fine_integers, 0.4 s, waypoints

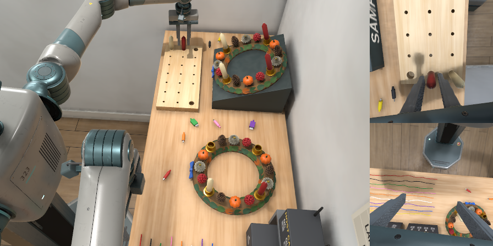R 412 -101 378, 0 0 -100, 0 100 0, 128. L 398 831 71, 0 0 -100, -98 -19 0, 33. Base. Camera 578 -341 1091, -9 57 -82, 99 14 -1
41218,-10114,37773,13,-31395,20,12800,39759,83072,7078,24162,-20017,21,3307,0,0,0

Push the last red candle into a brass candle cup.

41222,-10082,37774,13,-31388,9,12800,39807,83053,6999,24197,-20054,-74,7,-18,17,3
